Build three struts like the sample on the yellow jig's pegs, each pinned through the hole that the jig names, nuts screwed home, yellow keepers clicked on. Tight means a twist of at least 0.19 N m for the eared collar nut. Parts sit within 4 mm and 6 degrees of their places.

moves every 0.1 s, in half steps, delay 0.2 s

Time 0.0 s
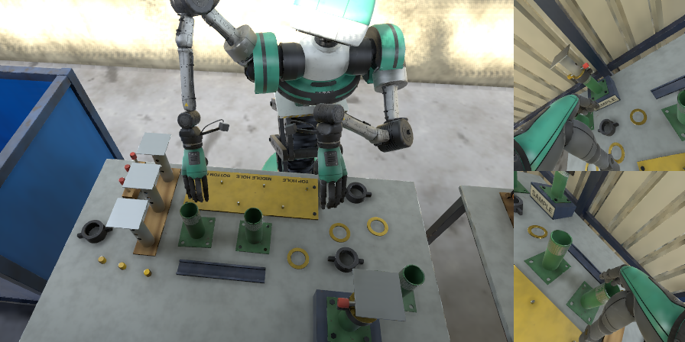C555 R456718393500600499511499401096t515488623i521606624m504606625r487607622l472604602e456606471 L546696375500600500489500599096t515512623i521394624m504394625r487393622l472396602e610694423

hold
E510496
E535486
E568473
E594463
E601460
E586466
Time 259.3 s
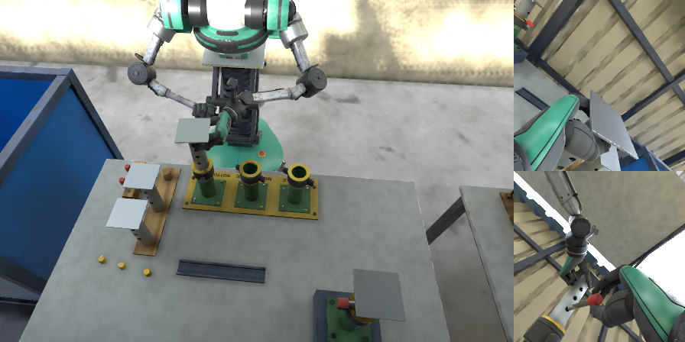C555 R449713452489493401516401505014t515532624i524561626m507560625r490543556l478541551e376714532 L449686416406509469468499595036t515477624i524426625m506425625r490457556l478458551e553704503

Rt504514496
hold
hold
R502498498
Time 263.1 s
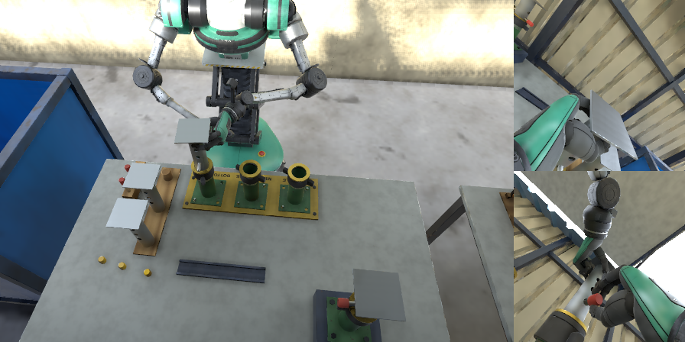C555 R449713430489493401516401506014t515531625i524561626m507560625r490543556l478541551e385712523 L449686416405509469468499595036t514477624i524426625m506425625r490457556l478458551e553704503

Rt500499500i500502500m500502500
Rt501499500i500503500m500503500
Rt501498500i500503500m500503500
Rt500493500i499507500m500508500r500499504l500499503
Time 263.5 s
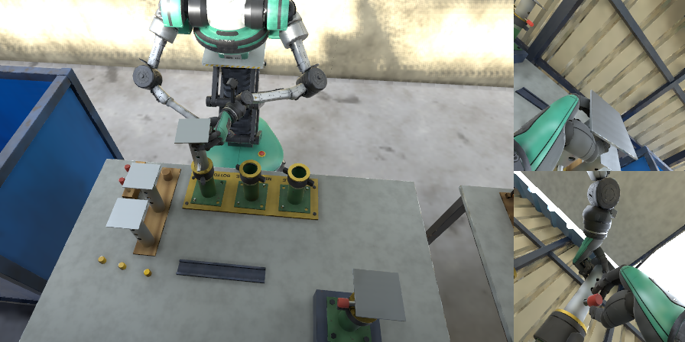C555 R449713430489493401516401506018t515529625i525564626m507561625r490543556l478541551e385712523 L449686416406509469468499595036t514477624i524426625m506425625r490457556l478458551e553704503

Rt500494500
Rt500496500i499504500r500498507l501498506
Rl500499504
Rr500500504l500500502
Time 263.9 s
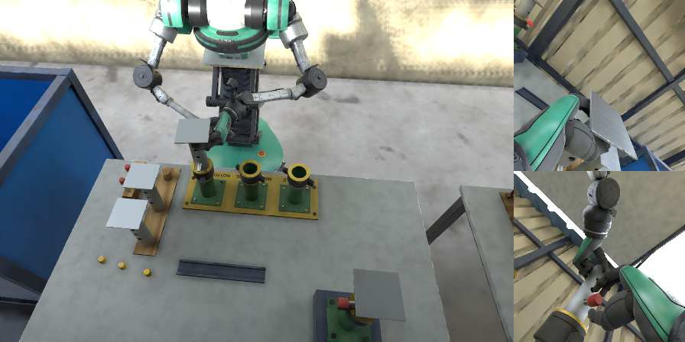C555 R449713430489493401516401506031t515523625i524570626m507569625r490541560l478540554e385712523 L449686416405509469468499595036t514477624i524426625m506425625r490457556l478458551e553704503

Rr500500502l500500502
Rt500501500r500500502
hold
Rr500500502l501500502
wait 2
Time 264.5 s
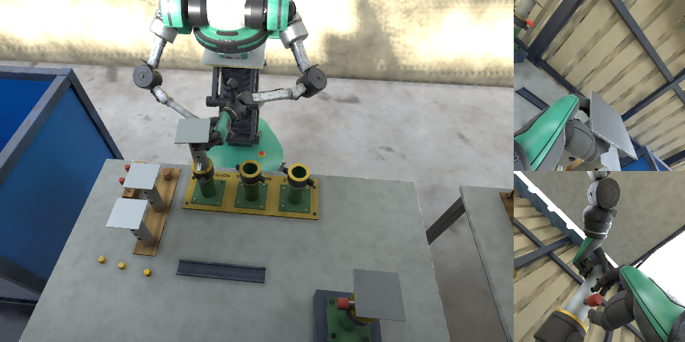C555 R449713430489493401516401506031t515524625i524570626m507569625r490541566l479539559e385712523 L449686416405509469468499595036t514477624i524426625m506425625r490457556l478458551e553704503

R502498516
R501498532 L500494504
R501498550 L500502504498504498500t508462484
R498496559 L500512504498508498500
R499496554 L502520502500512500500
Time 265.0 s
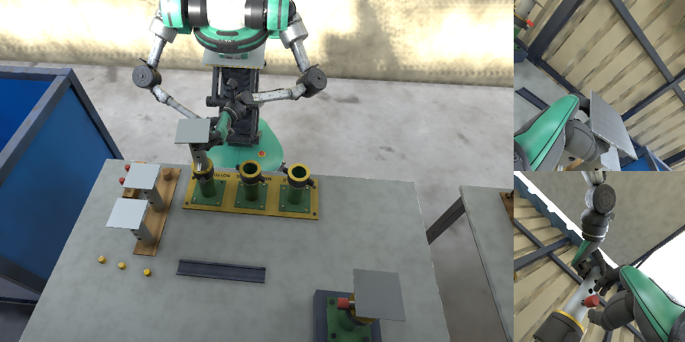C555 R449713435489493401516401505031t515524625i524570626m507569625r490541566l479539559e382713525 L449687416405509469469500595036t514477624i524426625m506425625r490457556l478458551e553704503

R498496542 L502522502500512500500
R500498524 L502520502500510500500
L502516504500506498500
R500498504498500500500 L500510504
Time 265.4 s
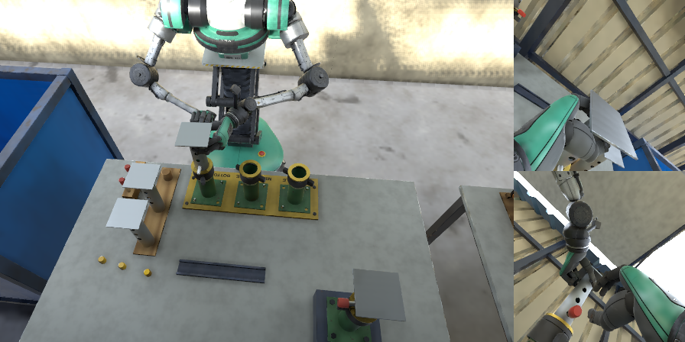C555 R449713444489493401516401505031t515524625i524570626m507569625r490541566l479539559e379714529 L449692416403509477477500597036t514476624i524426625m506425625r490457556l478458551e555703504

L500508504
hold
L500498502
L500496502
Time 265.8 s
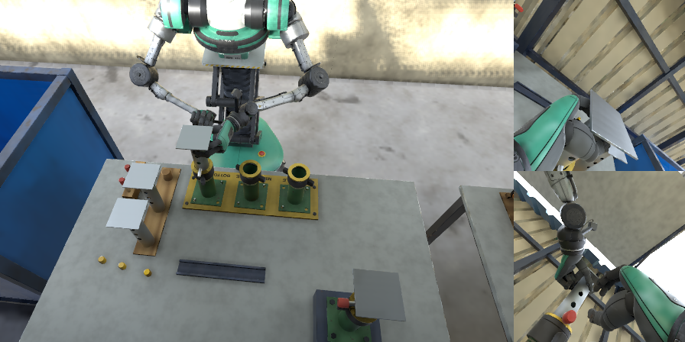C555 R449713444489492401516401506031t515524625i524570626m507569625r490541566l479539559e379714529 L449695417403510478478500597036t515476624i524426625m506425625r490457556l478458551e555704504

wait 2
L500498504t504480495i499511498m500509498
Lt499500500i500501500m500501500
Lt500501500i500499500m500499500
L500498502t500501500i500499500m500499500
L500500502500500500500t501501500i500498500m500498500
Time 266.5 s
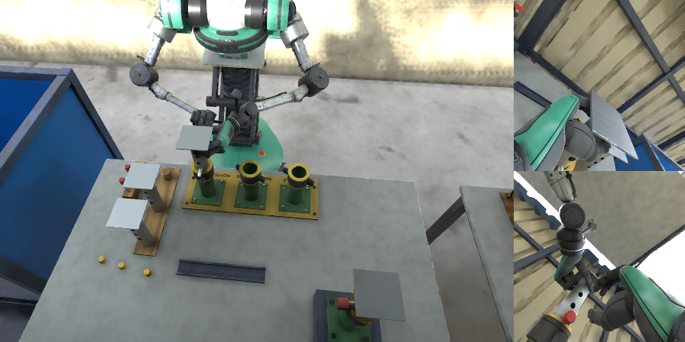C555 R449713444489492401516401506031t515524625i524570626m507569625r490541566l479539559e379714529 L449695417403510478478500597040t514479624i524425626m506424625r490457556l478458551e555704504

Lt501502500i500498500m500498500
Lt501511500i500492500m500491500r500502503l500501503
Lt501518499i500485499m500486499r500503504
Lt501515500i500489500m500489500r500502507l501502506
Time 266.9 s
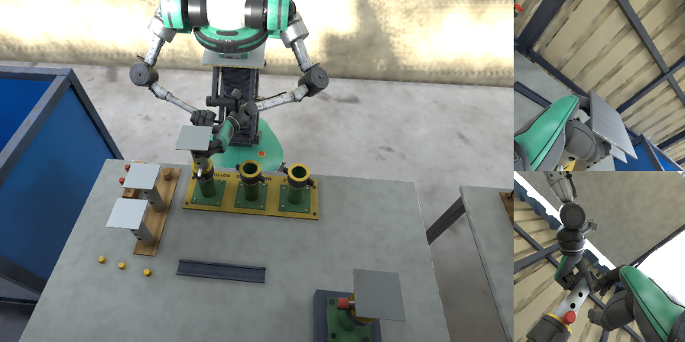C555 R449713444489492401516401506031t515524625i524570626m507569625r490541566l479539559e379714529 L449695417403509478478500598046t514482624i524421626m506420625r490457556l478458551e555704504

Lt500507500i500496500m500496500l500501503
Lt500500501i500502500m500502500r500501503l500500503
Lt500498500m500503500r500500502l500500502
Lr500500502
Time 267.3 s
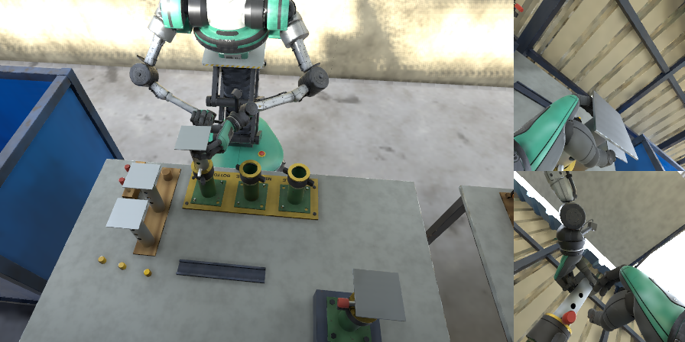C555 R449713444489492401516401506031t515524625i524570626m507569625r490541566l479539559e379714529 L449695417403510478478500597069t515495625i524412625m506411625r490460563l478460557e555704504

Lr500500502
Lr500500502l501500501
hold
hold
Ll500501501
hold
L500500498
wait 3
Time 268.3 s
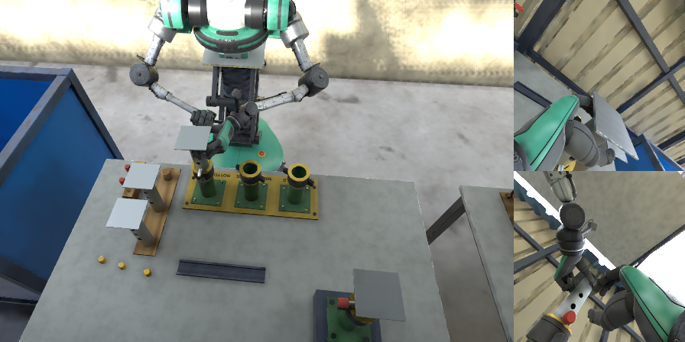C555 R449713444489492401516401506031t515524625i524570626m507569625r490541566l479539559e379714529 L449695417403510478478500597066t515494624i524413625m506412625r490460566l478461559e555704504

R500498518t500495499i500504499m500505500 L518496504
R500494536 L539494508e539484512
R493476549t500496500i500504500 L568492513
R482454544e459478516 L582490520500500498500
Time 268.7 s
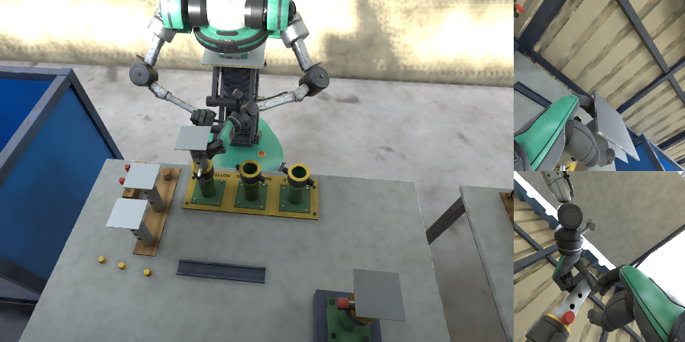C555 R449713447489492401516401506037t515521624i524573625m507573625r490541566l479539559e378714530 L453695417403510478478500597066t515494624i524413625m506412625r490460566l478461559e558703505

R468430517e453464509 L590488521496500484500
R458412486500500502500e452454501 L590484521493500471500
R452404460505498506500 L590482521490500463500
R449408449511496509500 L591486523490500461500
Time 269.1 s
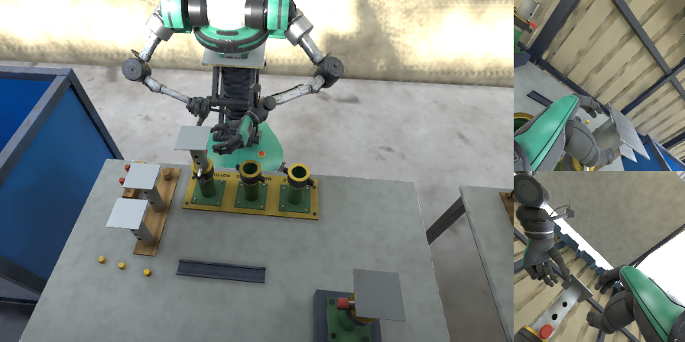C555 R444700451489493401517402506040t515519625i524575626m507574625r490541566l479539560e369708533 L470693421405519477477504597066t515494624i524413625m506412625r490460566l478461559e574693511

R446412441517496514500 L589484525488500459500
R446416437522494518500 L589484525490500459500
R441422435524492522500 L589484527490500459500
R437428432524492522500e455420516 L589482527490500459500
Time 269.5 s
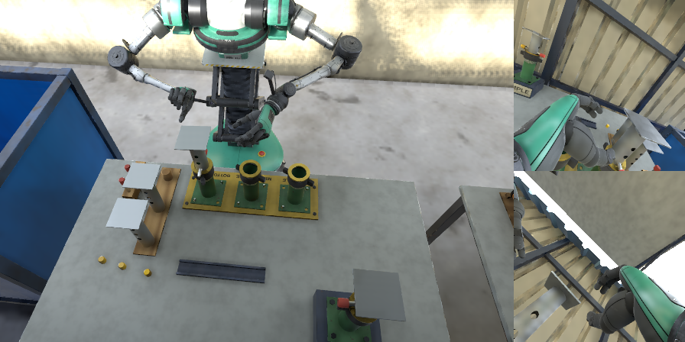C555 R433683440492503400525403495040t515519625i524575626m507574625r490541566l479539560e358695534 L488691426413542474480517596066t515494624i524412625m506412625r490460566l478461559e587677520

R433436428526492522500 L585482528490502459500
R426444425526492522500 L583480528490502461500
R420458425526490522500 L583480530490500461500
R413474428526492522500 L584478532490500459500
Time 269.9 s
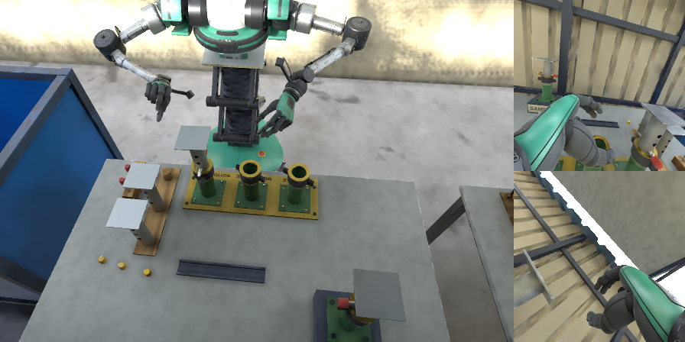C555 R420670425496519402540410481040t515519625i524575626m507574625r490541566l479539560e351681537 L506688431428562470486529595067t515494624i524412625m506412625r490460566l478461559e594667533

R407498435526492522500 L582476532490500459500
R404522443526492522500 L579474530490500459500
R407550455526492522500 L579472530490500461500
R415568468526492522500 L577470531490500461500
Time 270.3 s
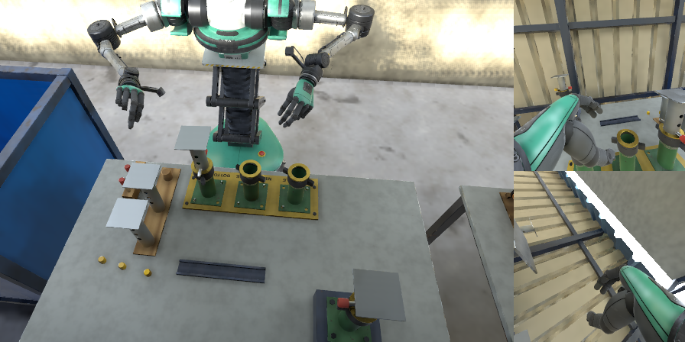C555 R402669413498536407554422469040t515519625i524575626m507574625r490541566l479539560e349674539 L524684437448577465495539592066t515494624i524412625m506412625r490460566l478461559e598663546

R426582483526492522500 L576468533490500461500
R435590494526494522500 L573466531490500459500e503500552
R444594503524494522500 L573464529490500461500
R453590509522494520500 L565466528490500463500
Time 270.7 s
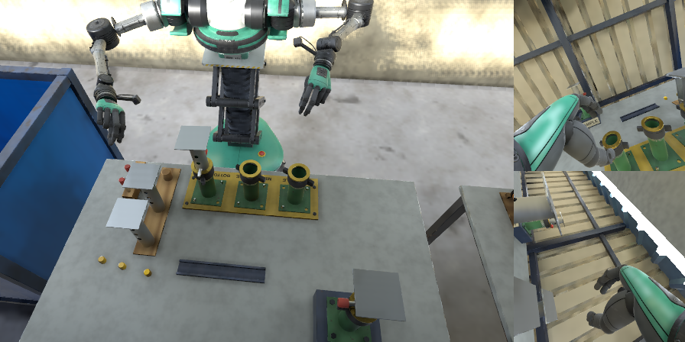C555 R387685409496552414567437459040t515519625i524575626m507574625r490541566l479539560e349673539 L540678443471586458506545589066t515494624i524412625m506412625r490460566l478461559e599661558

R465574509519494514500e500508502 L550474521493500471500
R477552508515496511500 L532480515496498478500
R488528503
L504496502500500496500
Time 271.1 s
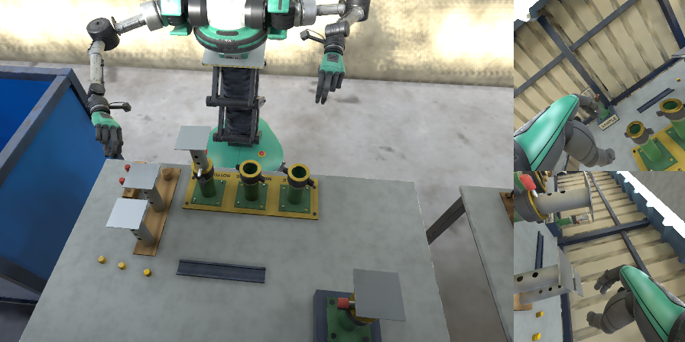C555 R379701411494562422574451455040t515519625i524575626m507574625r490541566l479539560e349674540 L552673447489588454516548586066t515494624i524412625m506412625r490460566l478461559e599662565

hold
hold
hold
hold
hold
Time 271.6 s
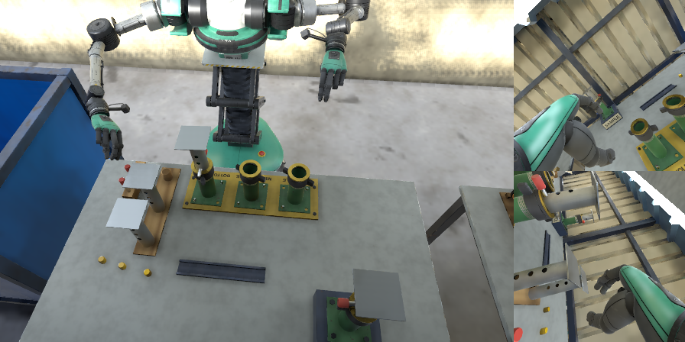C555 R379702411493563422575452454040t515519625i524575626m507574625r490541566l479539560e349674540 L552672448491588453517548586066t515494624i524412625m506412625r490460566l478461559e599662565

R500500498
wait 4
B504500500
B510500500
B516500500
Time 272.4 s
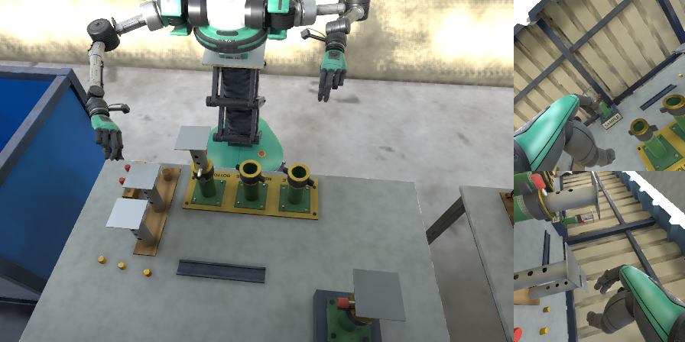C555 R379702410493563422575452455040t515519625i524575626m507574625r490541566l479539560e349674539 L552672448491588453517548586066t515494624i524412625m506412625r490460566l478461559e598662565

B520500501
B525499501
B529499501
B533500500
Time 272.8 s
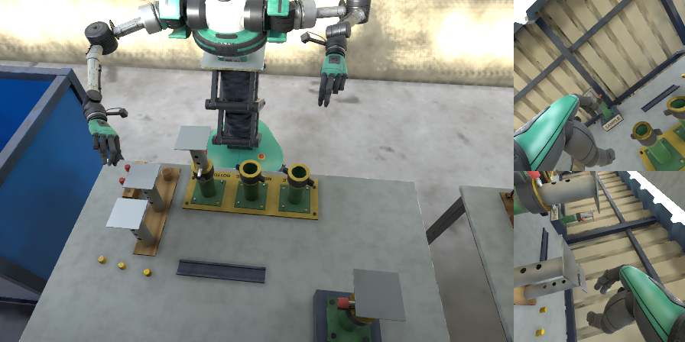C555 R378702402493563422575452455040t515519625i524575626m507574625r490541566l479539560e348674531 L552672440491588453517548586066t515494624i524412625m506412625r490460566l478461559e598662557

L500500498 B537500501
B540500501
B542500501
B544500501
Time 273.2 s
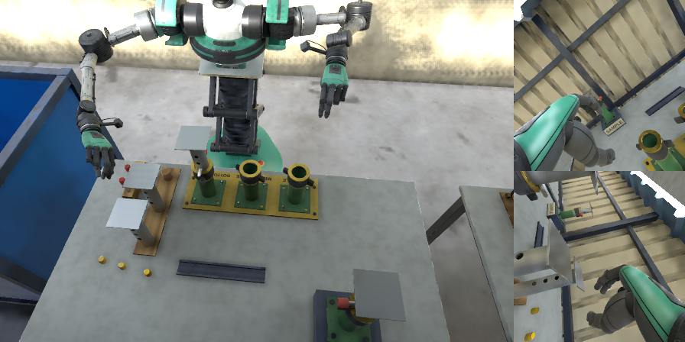C555 R377702388493563422575452455040t515519625i524575626m507574625r490541566l479539560e347674516 L551672426491588453516548586066t515494624i524412625m506412625r490460566l478461559e596662543

B545499501
B545499501
B545500501
B545500501
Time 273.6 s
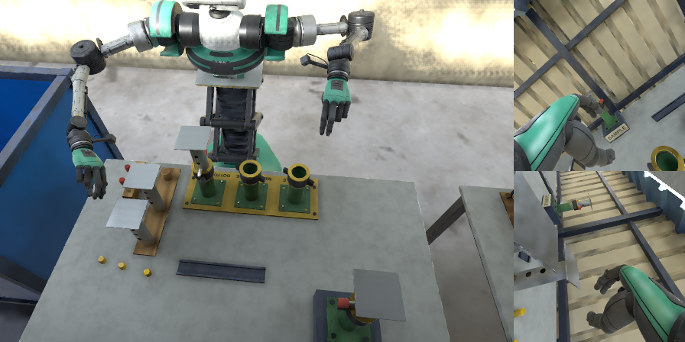C555 R376702369493563422575452455040t515519625i524575626m507574625r490541566l479539560e345674499 L549672408491588453516548586066t515494624i524412625m506412625r490460566l478461559e594662526

B543500501
B541499501
B538500501
B534500501
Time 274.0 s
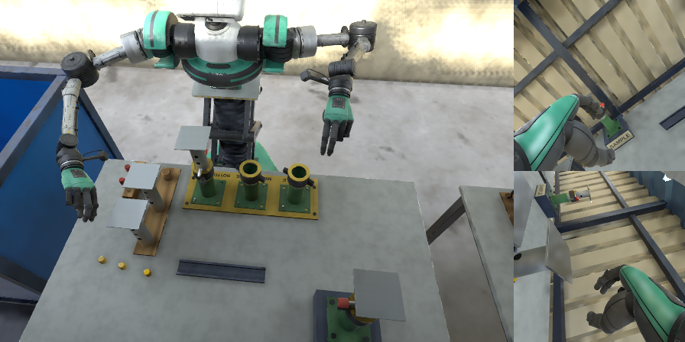C555 R375702352494563422575452455040t515519625i524575626m507574625r490541566l479539560e343674481 L548672391491588453516547587066t515494624i524412625m506412625r490460566l478461559e593662509

B530500501
B526499501
B522500500
B516500500
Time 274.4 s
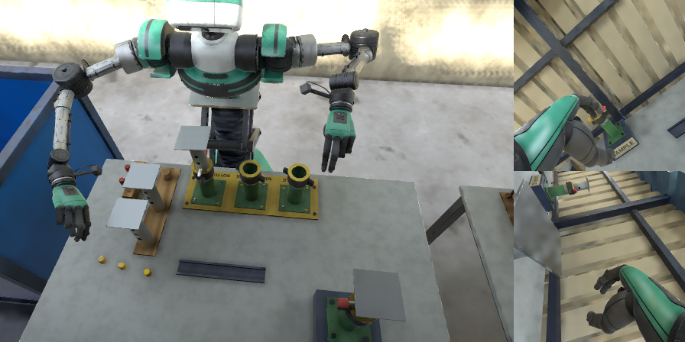C555 R374702339494563422576452455040t515519625i524575626m507574625r490541566l479539560e342674468 L547672378491588453516547587066t515494624i524412625m506412625r490460566l478461559e592662496

B511500500
hold
hold
hold
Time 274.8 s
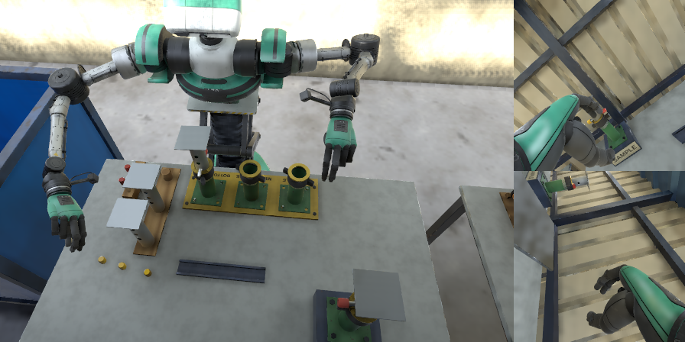C555 R374702334494563422576452455040t515519625i524575626m507574625r490541566l479539560e342674463 L547672373491588453516547587066t515494624i524412625m506412625r490460566l478461559e591662491

hold
hold
R494516503
R487534511502500502500
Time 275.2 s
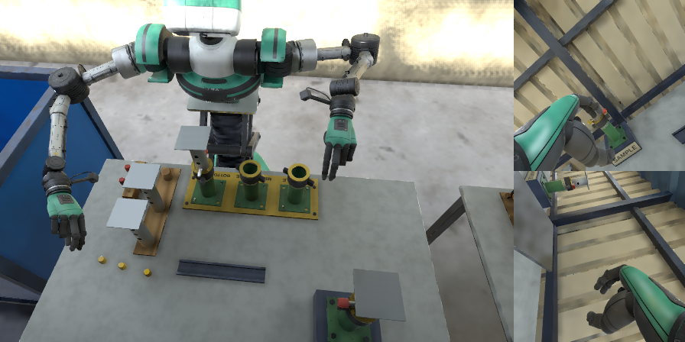C555 R374702334494563422576452455040t515519625i524575626m507574625r490541566l479539560e342674463 L547672374491588453516548587066t515494624i524412625m506412625r490460566l478461559e591662492

R480564520511498507500
R474584524517494517500
R474600526524492522500
R474606526526492522500
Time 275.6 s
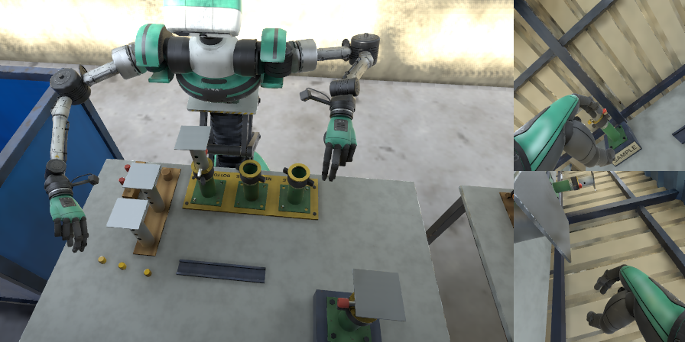C555 R370714338492567426579459454040t515519625i524575626m507574625r490541566l479539560e342676464 L547672374491588453516548587066t515494624i524412625m506412625r490460566l478461559e591662492

R478606526528492522500
R480608526528492524500
R486604523526492524500
R488600521524492522500
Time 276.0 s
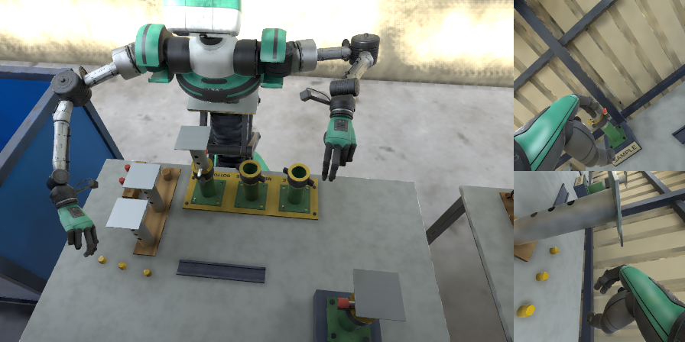C555 R365736343484578439586481453040t515519625i524575626m507574625r490541566l479539560e343677461 L547672374491588453516548587066t515494624i524412625m506412625r490460566l478461559e591662492

R493578513520494518500
R497554506515496513500
R500526502509498507500
R500510502
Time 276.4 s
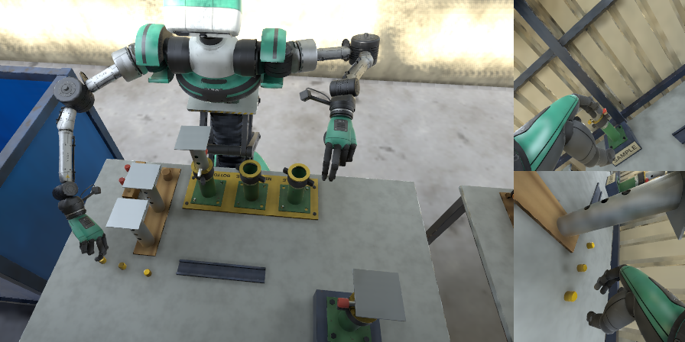C555 R363752346477583449590498456040t515519625i524575626m507574625r490541566l479539560e347680456 L547672374491588453516548587066t515494624i524412625m506412625r490460566l478461559e591662492

hold
hold
R504514500
R506530499
R506542499
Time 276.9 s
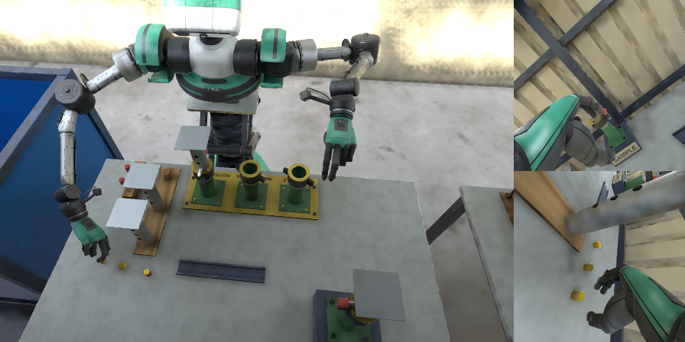C555 R363754347476583451590500456040t515519625i524575626m507574625r490541566l479539560e347680455 L547672374491588453516548587066t515494624i524412625m506412625r490460566l478461559e591662492

R502540500
R502536500
R500530500
R500516500
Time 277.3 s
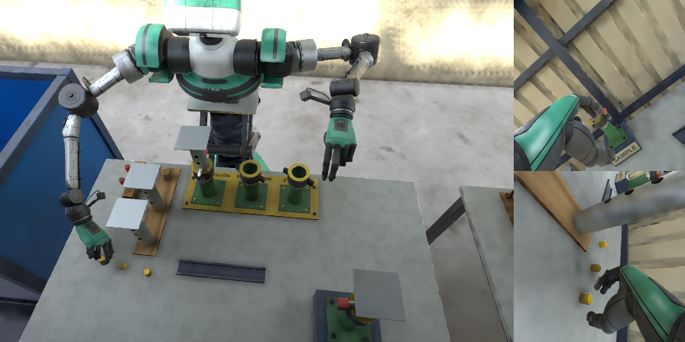C555 R364762346476584451590500456040t515519625i524575626m507574625r490541566l479539560e350685454 L547672374491588453516548587066t515494624i524412625m506412625r490460566l478461559e591662492

hold
hold
Rt500504500i500497500m500497500
R500500500t500507500i500495500m500495500
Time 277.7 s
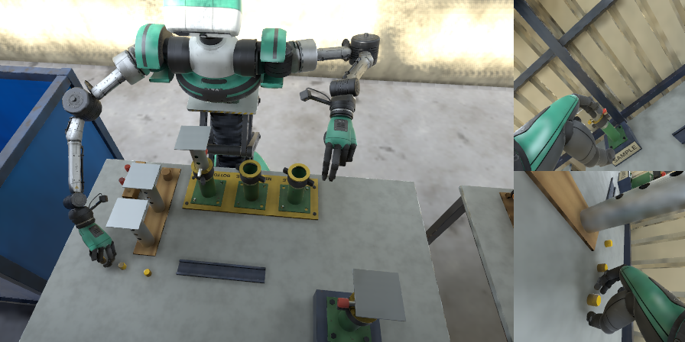C555 R364765346476583451590500456040t515519625i523575626m507574625r490541566l479539560e351686453 L547672374491588453516548587066t515494624i524412625m506412625r490460566l478461559e591662492

Ri500495500
Rt500505500i500494500m500495500
Rt500505500i500494500m500495500
Rt500505500i500494500m500495500
Rt500505500i500494500m500495500
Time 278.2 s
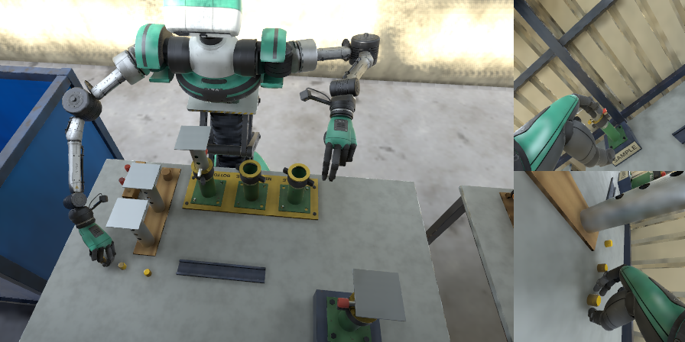C555 R364765346476583451590500456027t515527625i523569626m507568625r490541566l479539560e351686453 L547672374491588453516548587066t515494624i524412625m506412625r490460566l478461559e591662492

Rt500504500i500494500m500495500
Rt499500500i500499500m500495500
Rm500495500
Rt500503499i500497499m499500500
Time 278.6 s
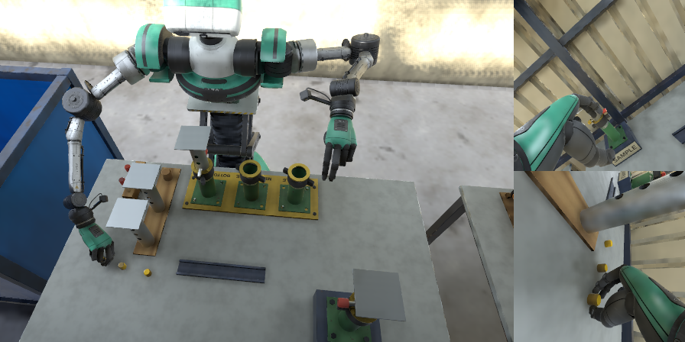C555 R364765346476583451590500456017t515530625i523563626m507562625r490541566l479539560e351686453 L547672374491588453516548587066t515494624i524412625m506412625r490460566l478461559e591662492

Rt501511498i500493499m499498499r500500499l500500499
Rt501516496i499491498m499496498r500500497l500500497
Rt501515495m500494497l501500497
Rt502515495i499490497m500493497r500500497
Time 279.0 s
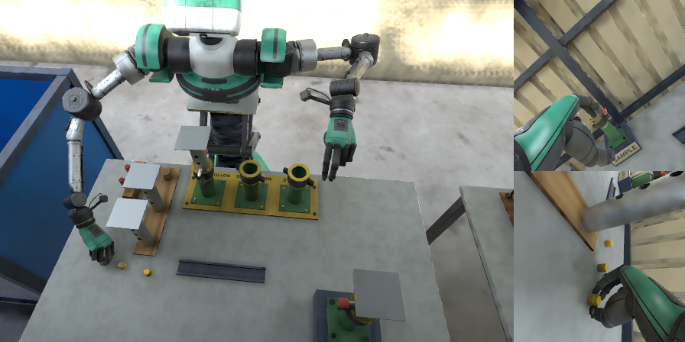C555 R364765346476583451590500456015t515531625i524562626m506561625r490541566l479539559e351686453 L547672374491588453516548587066t515494624i524412625m506412625r490460566l478461559e591662492

Rt502516494i499489496r500500497l501501498
Rt502517495m500492497l500500498
Rr500500497l500500498
Rr500500497l500500498
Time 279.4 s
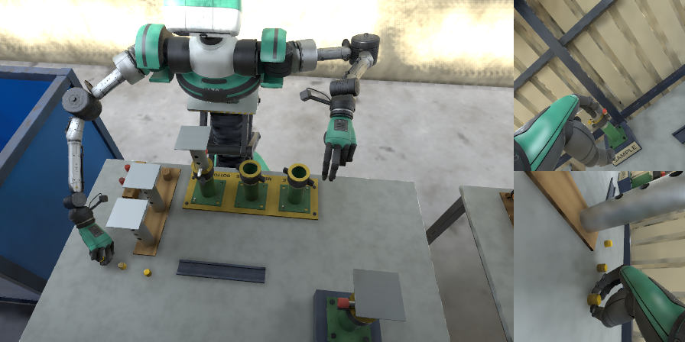C555 R364765346476583451590500456013t515533624i524562626m506561625r490541562l479540556e351686453 L547672374491588453516548587066t515494624i524412625m506412625r490460566l478461559e591662492

hold
R500492500r500501497l500501498
R500476500
R498446498504500500500
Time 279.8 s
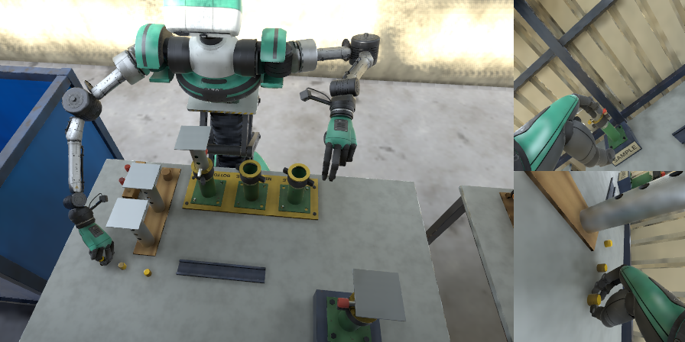C555 R364765346476583451590500456013t515533624i525562626m506560625r490541559l479540553e350686453 L547672374491588453516548587066t515494624i524412625m506412625r490460566l478461559e591662492

R498420500512500497500t503512497i498492498m500495498r500501498l500501498
R496398498522500494500t503513496
R496386500530500493500
R494378501535500491500t502515495i498490497m499494497r499501499
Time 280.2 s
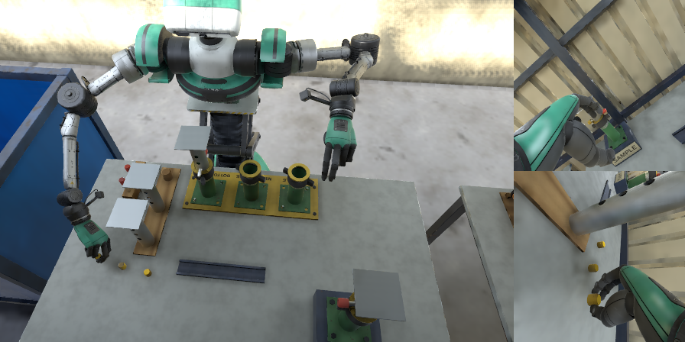C555 R364753347477586455590501456014t515532625i525562626m507560625r490542557l478541551e348677453 L546672374491588453516548587066t515494624i524412625m506412625r490460566l478461559e591662492

R494376504539500491500t502516495i497489496m499493497
R501376508539500489500t502517495
R509378515539500489500t502517494m500493497
R524384522539498489500
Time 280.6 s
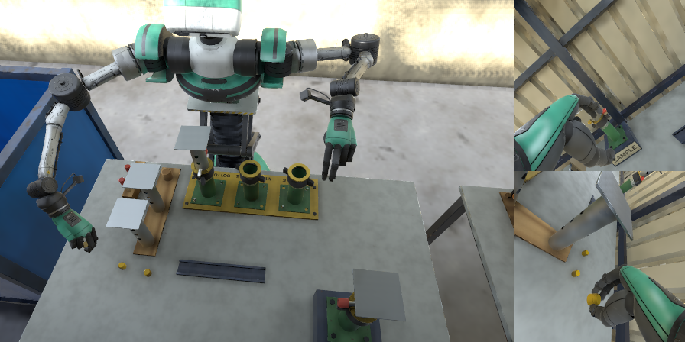C555 R363730348483596476590506457013t516533624i524562626m506560625r490543556l478542551e350667448 L547672374491588453516548587066t515494624i524412625m506412625r490460566l478461559e591662492

R541392531539496489500
R560410539539496489500
R578430546539496489500
R593454550539494489500e522474480
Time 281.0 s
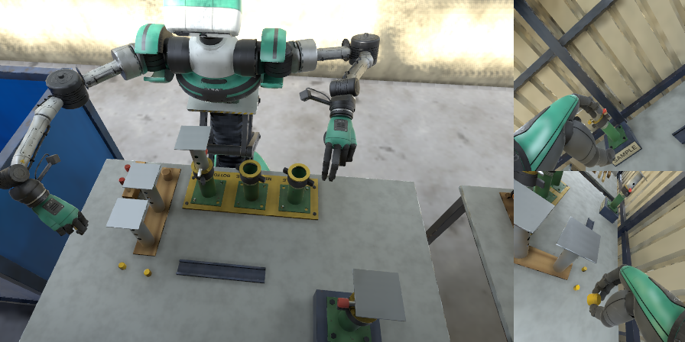C555 R369708354491600501591509461013t516533624i523562626m506560625r489543556l478542551e356659442 L547672374491588453516548587066t515494624i524412625m506412625r490460566l478461559e591662492

R603476551539494487500
R607494551539494487500
R609508549539494487500
R608518545539492487500
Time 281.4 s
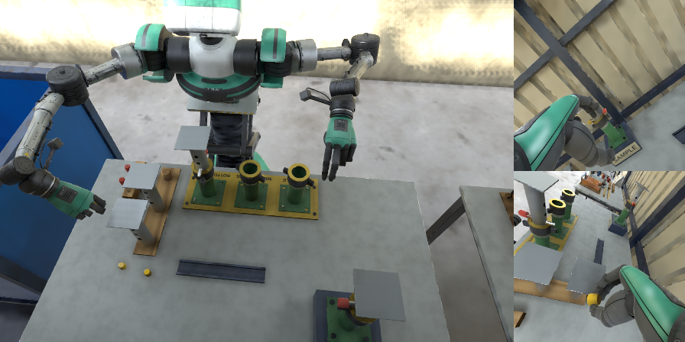C555 R388699365498596527594511466013t516533624i523562626m506560625r489543556l478542551e359656439 L547672374491588453516548587066t515494624i524412625m506412625r490460566l478461559e591661492

R608526543539492487500
R606532543539492487500t501514496i499490497m500495498
R606536541537492489500t500512496
R604542541537490489500t500511497i499491497m500496498
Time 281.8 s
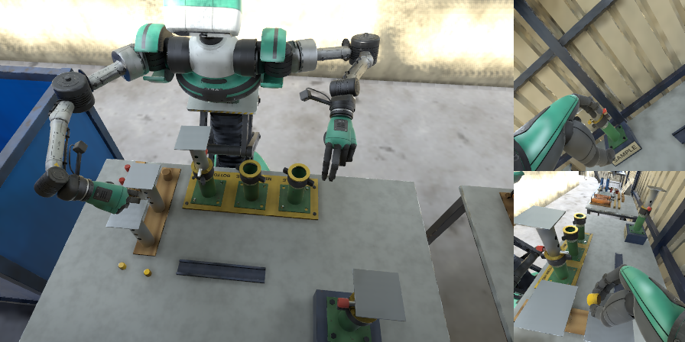C555 R410703375504586551596511474013t516533624i523562626m506560625r489543556l478542551e366660433 L547672374491588453516548587066t515494624i524412625m506412625r490460566l478461559e591661492

R604544539537490489500
R602548538537490489500
R599550536535490489500
R585546531529492491500t502513496
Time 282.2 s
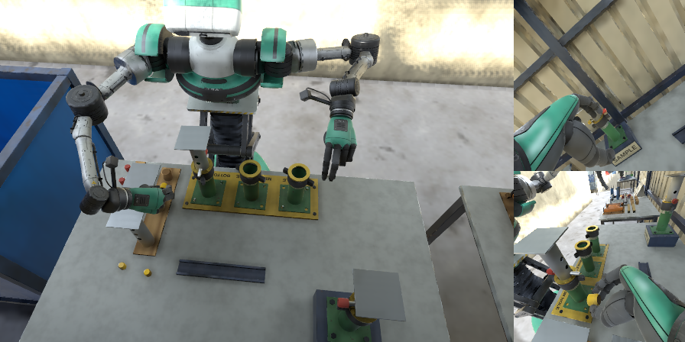C555 R431711384506569572598509484014t515532624i524562626m507560625r489543556l478542551e377669427 L547672374491588453516548587066t515494624i524412625m506412625r490460566l478461559e591661492

R562534523518494496500
R535520513
R515510507
R504504502500500498500
